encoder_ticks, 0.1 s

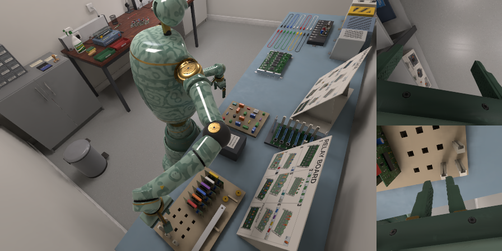R joints 108 96 87 76 58 100 -140, -273 -612 948, 2 1 -100, -90 -44 -2, 22. L joints 14 -3 -23 91 43 -122 65, 398 105 706, 0 0 -100, 0 100 0, 110. Torso joints 326. Base. Camera -166 -869 1697, 16 62 -77, 89 -42 -15
3280,3145,3038,2917,2711,3185,461,22,2213,2019,1792,3084,2533,658,2786,110,326,0,0,2048

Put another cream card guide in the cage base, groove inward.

3290,3166,3043,2888,2722,3160,490,22,2213,2019,1791,3084,2532,658,2787,110,326,0,0,2048
